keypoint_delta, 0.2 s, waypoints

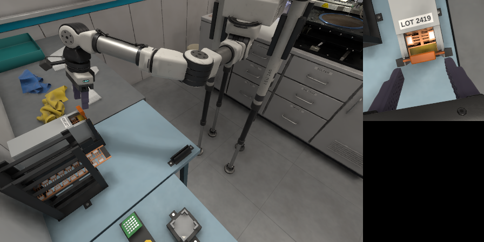R -361 432 483, -25 95 -20, -67 -2 74, 60. Base. Camera 1519, 1 74 67, 100 -1 0

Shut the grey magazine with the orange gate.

R524463523501500500501500500 B500500500
